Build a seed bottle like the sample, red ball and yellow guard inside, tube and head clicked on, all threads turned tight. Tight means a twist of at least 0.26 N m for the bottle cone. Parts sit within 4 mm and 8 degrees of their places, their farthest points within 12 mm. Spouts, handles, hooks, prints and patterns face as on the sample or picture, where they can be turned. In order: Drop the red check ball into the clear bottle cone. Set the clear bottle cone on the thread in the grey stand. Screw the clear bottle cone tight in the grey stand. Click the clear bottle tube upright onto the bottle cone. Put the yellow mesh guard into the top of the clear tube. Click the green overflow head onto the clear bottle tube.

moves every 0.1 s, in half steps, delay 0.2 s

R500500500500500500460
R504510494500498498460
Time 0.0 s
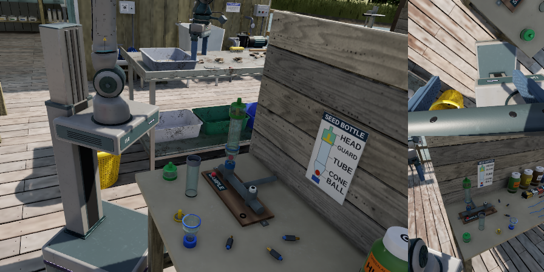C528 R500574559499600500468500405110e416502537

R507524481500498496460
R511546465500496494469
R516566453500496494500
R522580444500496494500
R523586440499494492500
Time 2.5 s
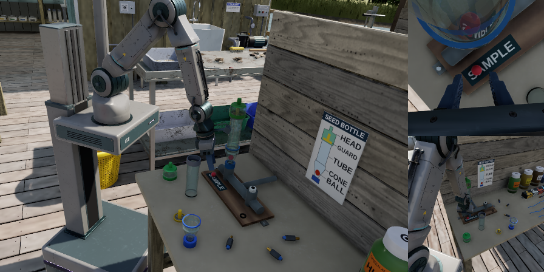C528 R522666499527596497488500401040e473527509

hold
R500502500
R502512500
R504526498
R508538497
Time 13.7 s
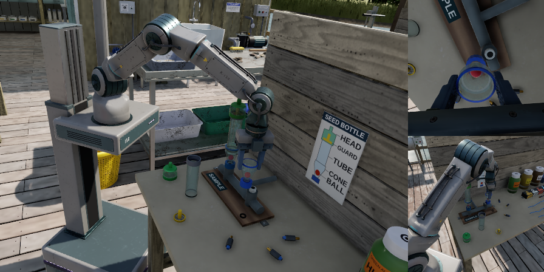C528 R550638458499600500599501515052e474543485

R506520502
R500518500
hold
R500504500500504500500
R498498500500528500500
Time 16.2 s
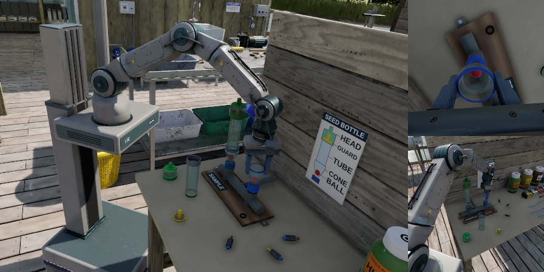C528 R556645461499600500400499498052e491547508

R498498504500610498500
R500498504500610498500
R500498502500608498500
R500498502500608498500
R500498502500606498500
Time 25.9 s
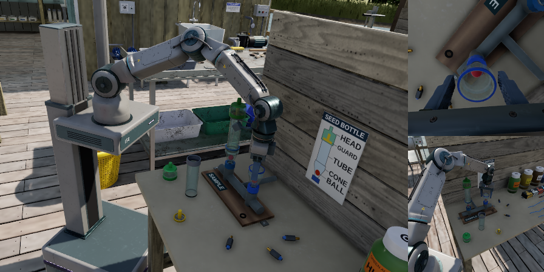C528 R555645461499600500528500596065e498553520

R500500500500404500500
R500500500500394500500
R498498500500392500500
R500498500500392500500
R500500502498392500500
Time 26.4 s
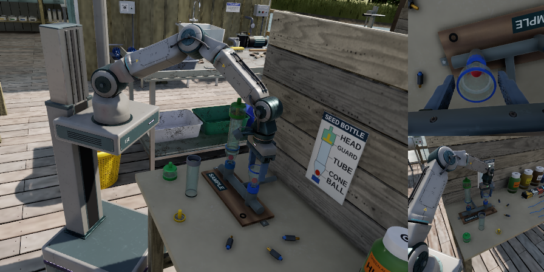C528 R555646461500600500459500591065e495551515

R500500500498392500500
R498498500500392500500
R500500500500390500500
R500500500500392500500
R500500500500392500500
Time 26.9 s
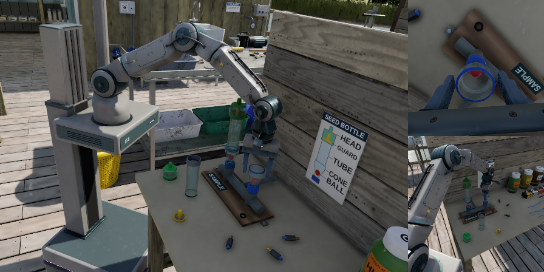C528 R555645461500600500402500517065e492548509

R500498500498392500500
R500498500498392500500
R500498502500392502500
R500500500500392502500
R498502498500392500500
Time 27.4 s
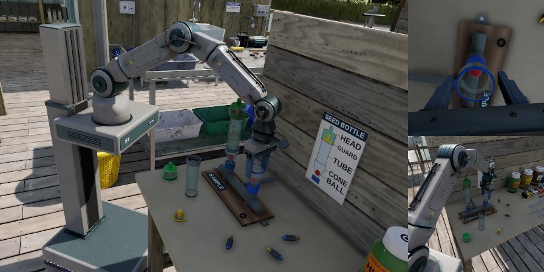C528 R556645461500600500430500428065e488546502

R498500500500392500500
R500498500498392500500
R500500500498392500500
R500500500500392500500
R500500500500392502500
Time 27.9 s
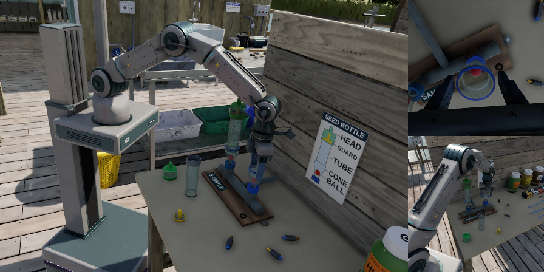C528 R556645461500600500520500402065e484546495

R500500500500392502500
R500500502500408500500
R500498500500428500500
R500500500500456500500
R500500500
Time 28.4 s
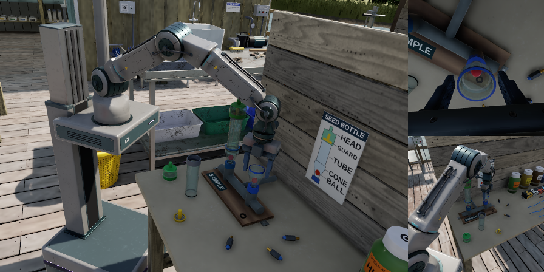C528 R556645461500600500591500458065e481547489

hold
R500500502500500500483
hold
hold
R498500500
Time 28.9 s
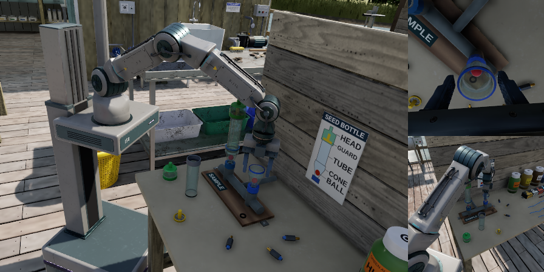C528 R556645461500600500597500477054e480548487

R498500500500502500500
R498500500500524500495
R498500500500552500500
R498502500500578500500
R498502500500598500500
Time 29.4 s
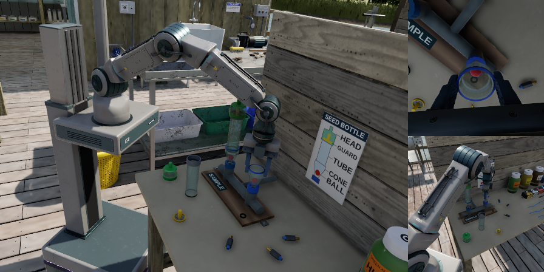C528 R556645461500600500594500466052e480548488

R498502500500608500500
R498502500500610500500
R498502500500610498500
R498502500500610498500
R498502500500610500500
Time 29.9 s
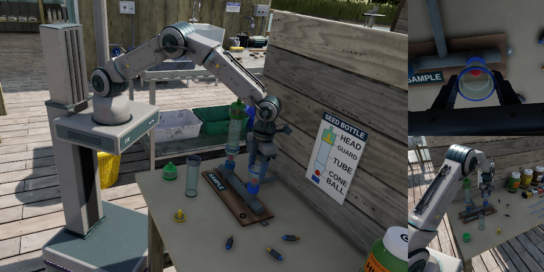C528 R556645461500600500534500406052e484547494

R498502500500610500500
R498502500500610500500
R498502500500610500500
R498502500500610498500
R498504500500610498500
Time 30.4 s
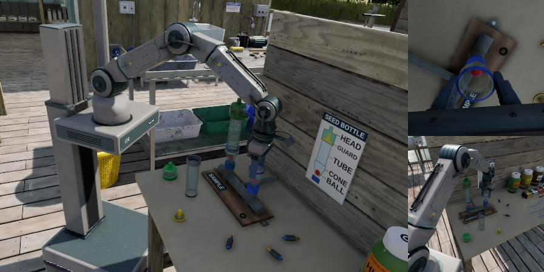C528 R556645461500600500441500419052e487546501

R498504500502608498500
R498504500502608498500
R498504500502610498500
R498504500502610498500
R498504500502610498500
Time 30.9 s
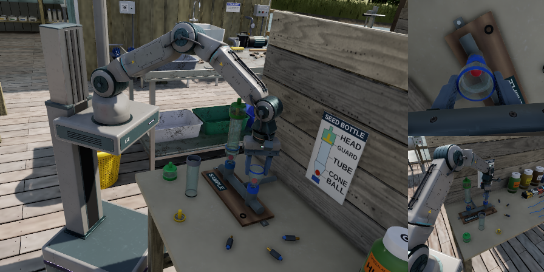C528 R556646461500600500400500503052e491547507

R498504500500610498500
R498504498500610498500
R498504498500608500500
R498504498500608500500
R498504498500608500500
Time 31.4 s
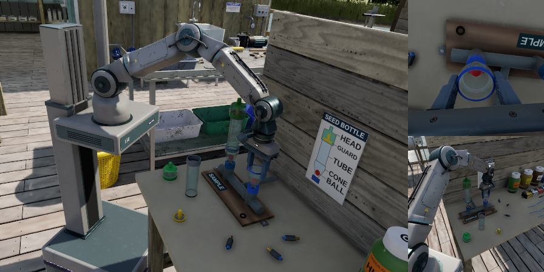C528 R556646461500600500446500584052e494550514

R498504498500592500500
R498504498500568500500
R498504498500544500500
R498504498500528500500
hold
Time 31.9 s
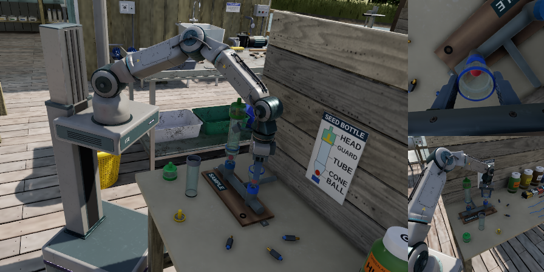C528 R556646461500600500519500598052e497553518

R500504498500508500504
hold
hold
hold
R500504498
hold
hold
R500500500500500500500
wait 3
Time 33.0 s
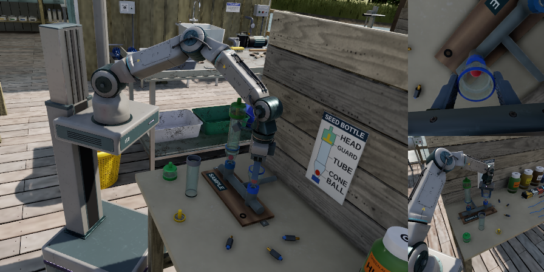C528 R555646461500600500526500597052e498553519

R500500498500500500514
hold
hold
hold
R500496500
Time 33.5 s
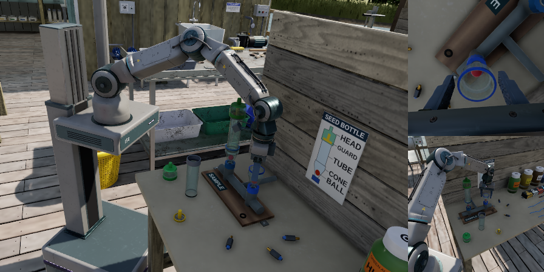C528 R555646461500600500526500597066e498553519

R500482500500502500500
R496464498500500500500
R484450497500490500500
R463446495500480500506
R433450493500476500500
R409460491500474500500
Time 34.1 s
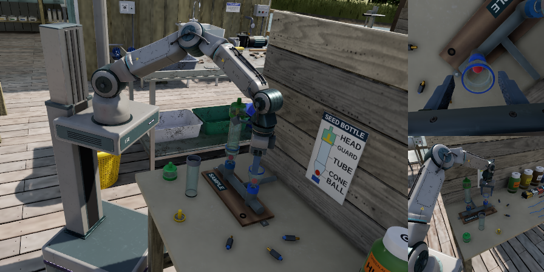C528 R553638460500600500522500598066e496549519

R395470492500472500500
R391476496500472500500
R390482503500470502500
R390486509500470502500
R393492518500470500500
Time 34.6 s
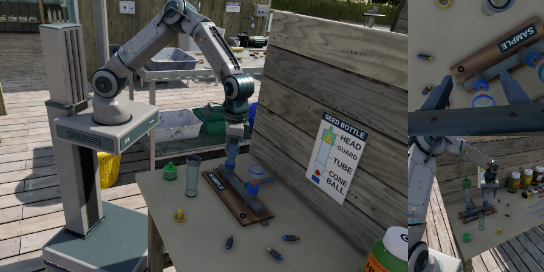C528 R529629459501600500497500600072e482531521

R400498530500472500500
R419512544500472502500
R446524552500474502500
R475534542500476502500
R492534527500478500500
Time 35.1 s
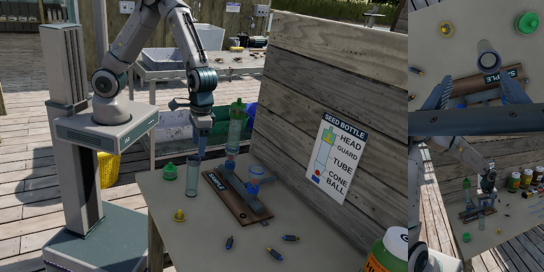C528 R504629466500600500471500596072e464517524

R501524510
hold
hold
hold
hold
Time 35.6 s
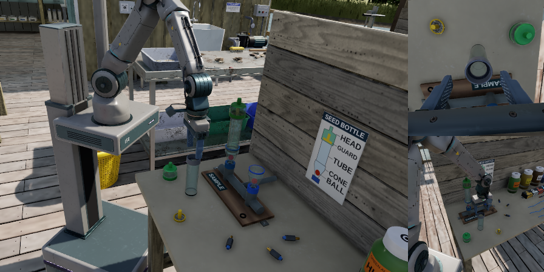C528 R503635471500600500460500592072e463516525

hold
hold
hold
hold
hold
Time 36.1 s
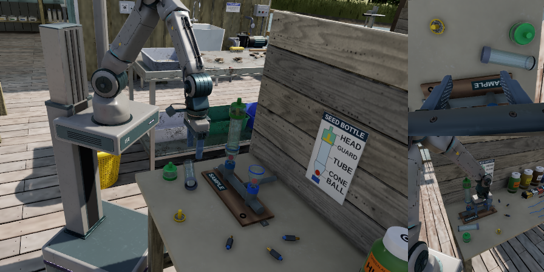C528 R503634471500600500460500592072e463516525

R498502502502488502500
R498506504506478502500
R498510506508472501500
R498512506510472499500
R499514508510470499500
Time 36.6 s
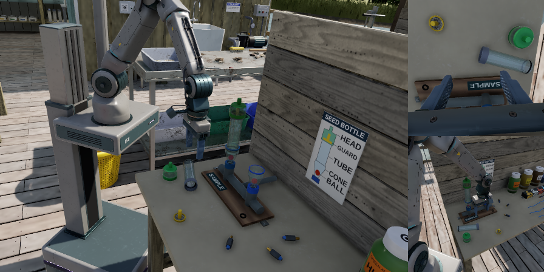C528 R502635472499600503451497587072e463517524

R499516508510468499500
R499520510510466497500
R499524512510466497500
R497528512512466497500
R499528514512464497500
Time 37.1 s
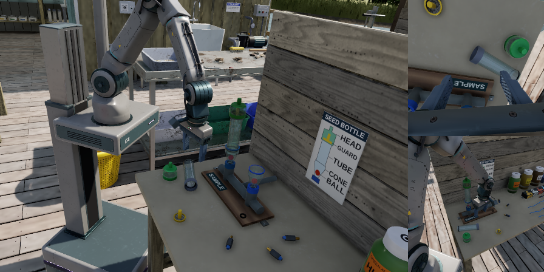C528 R502640474499599511428491569072e464518518

R499530512512464495500
R499530512511466493500
R497532512511466493500
R497532512511466493500
R499528510511466493500
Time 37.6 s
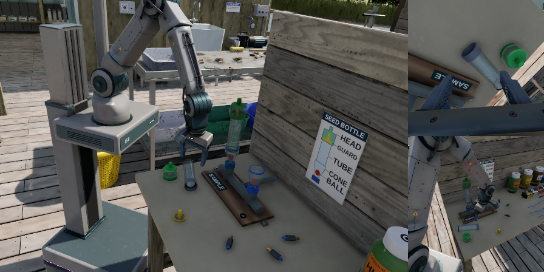C528 R502648478498598521410489542072e467522511

R499524508511466493500
R499522508511468493500
R499520508511470491500
R498516506511470491500
R498512504509472491500
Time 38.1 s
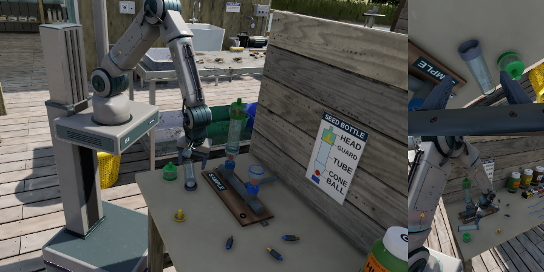C528 R501655480496595531401492512072e469526503

R500510502509474491500
R500508502507476491500
R500504500506484496500
hold
R500500500
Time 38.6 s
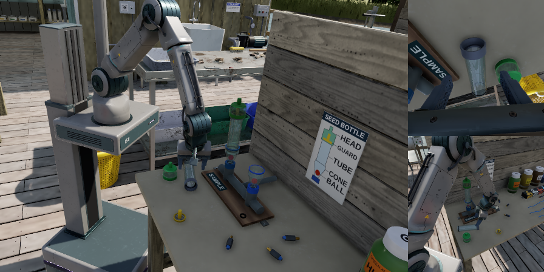C528 R501657481495593537401500488072e469530497

hold
R500502502502502500500
R500508506514500501500
R499520512526500504500
R499536514535500505500
R500548520539500505500
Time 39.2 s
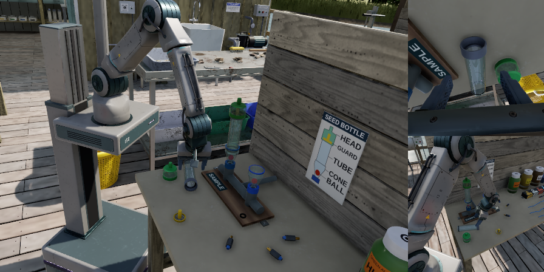C528 R501658482495591541401500487072e470531495

R498554524539500505500
R498556522532500504500
R497546518520500502500
R497534514
R499522510
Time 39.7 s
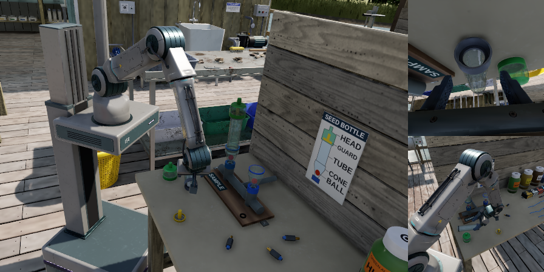C528 R501670487491573568401500487072e475550480

R499518508
R500510504
hold
hold
R500500500500500500465
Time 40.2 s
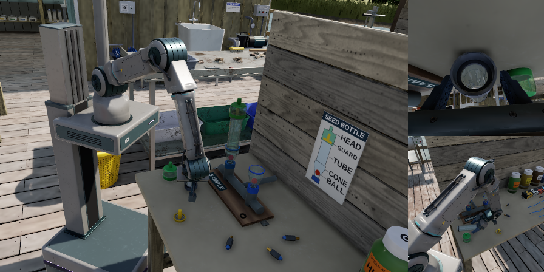C528 R500676490491571570401500487072e477555477

hold
hold
hold
hold
R500500500500500500493
R500500500500500500504
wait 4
R500482494490500499500
R501464490480502496500
